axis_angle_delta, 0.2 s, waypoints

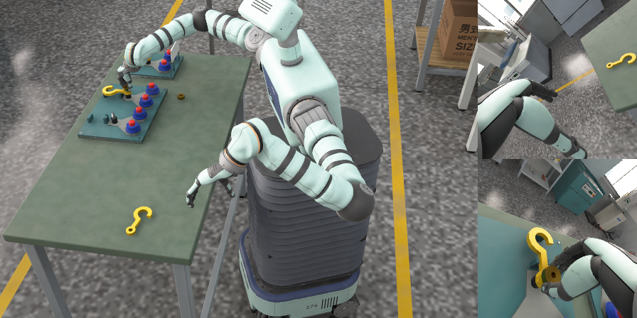R 572 -446 868, 0 2 -100, 47 -88 -1, 22, tips 12 21 105, 18 57 105, 3 55 105. L 392 427 1088, 0 0 -100, -100 0 0, 81, tips 13 10 103, 18 -89 104, 3 -89 105. Base. Camera 507 1342 2022, -15 -73 -66, -98 22 -2

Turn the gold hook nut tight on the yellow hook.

right position: 0.1 0.0 0.0; rotation: -0.08 0.01 -1.00 12.5; gripper: 2.3; thumb: 0.0 -0.1 0.0; index: 0.0 0.1 0.0; middle: 0.0 0.1 0.0
left position: 0.0 0.0 0.0; rotation: -0.69 -0.69 -0.21 0.1
base: 0.0 0.0 0.0
